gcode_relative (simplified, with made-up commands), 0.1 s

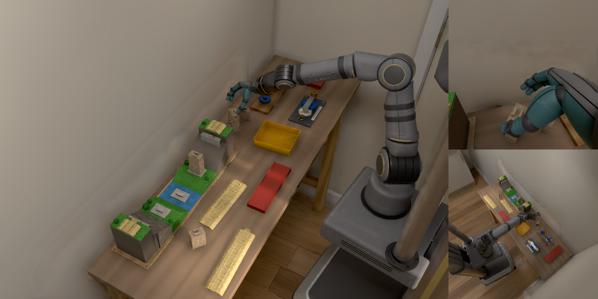R 597 62 122, 29 52 -81, 87 -49 -1, 63, tips 13 2 104, 18 77 105, 3 77 106. Base. Camera -119 992 1095, 45 -54 -71, -78 -62 -2

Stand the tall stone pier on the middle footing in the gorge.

G91 G1 X0.0 Y-0.1 Z-0.3 A0.0 B0.0 C0.0 S62.6
